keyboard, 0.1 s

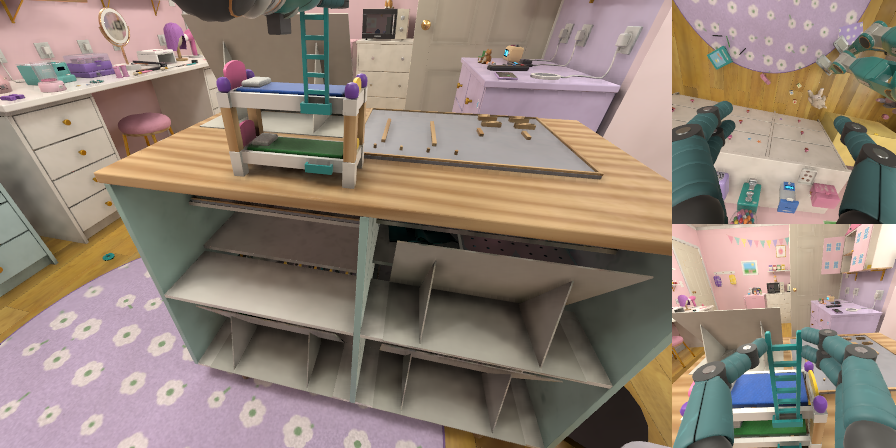R -32 -29 488, 24 2 97, 97 0 -24, 34, tips 0 -26 146, 12 26 146, -12 25 147. L -409 -40 -232, 0 100 0, 100 0 -7, 112, tips 0 66 145, 12 -64 147, -12 -64 147. Base. Head -46 35. Camera 1058, 0 57 82, 100 0 0

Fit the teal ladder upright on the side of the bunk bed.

R> f4 x15
